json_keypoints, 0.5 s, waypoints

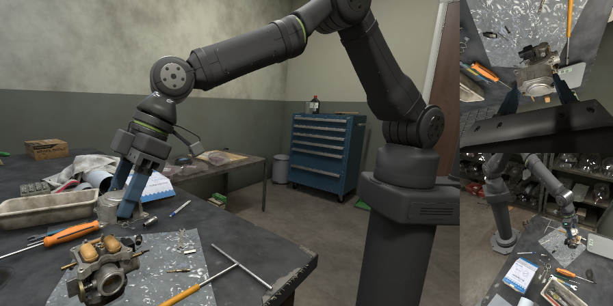R 733 316 147, 36 27 -89, -63 78 -2, 65. Camera 551 686 313, -1 -98 -21, -100 0 2
{"arm": {"points": [690.1, 283.7, 254.3, 759.4, 282.8, 147.6, 706.5, 348.9, 146.2]}}

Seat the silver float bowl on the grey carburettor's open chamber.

{"arm": {"points": [715.5, 318.7, 240.6, 776.7, 326.8, 131.0, 723.9, 379.9, 131.1]}}
